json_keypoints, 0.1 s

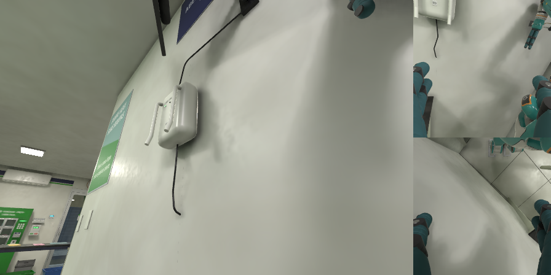R 262 -242 1370, 0 0 -100, 0 100 0, 126, tips 0 -75 146, 12 74 147, -12 74 147. L 286 356 1379, 46 -89 -7, -87 -46 17, 126, tips 0 75 145, 12 -74 147, -12 -74 147. Camera 176 0 1156, 88 0 47, 1 -100 0
{"right": {"points": [261.6, -241.7, 1489.8, 261.6, -314.8, 1369.8, 261.6, -168.7, 1369.7], "thumb": [0.0, -74.9, 145.6], "index": [11.5, 73.6, 146.8], "middle": [-11.5, 73.6, 146.8]}, "left": {"points": [231.0, 462.6, 1387.9, 222.5, 322.5, 1392.0, 349.5, 390.1, 1367.0], "thumb": [0.0, 75.2, 145.4], "index": [11.5, -74.1, 146.5], "middle": [-11.5, -74.1, 146.5]}}

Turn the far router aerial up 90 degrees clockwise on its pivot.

{"left": {"thumb": [0.0, 74.2, 145.4], "index": [11.5, -73.1, 146.5], "middle": [-11.5, -73.1, 146.5]}}
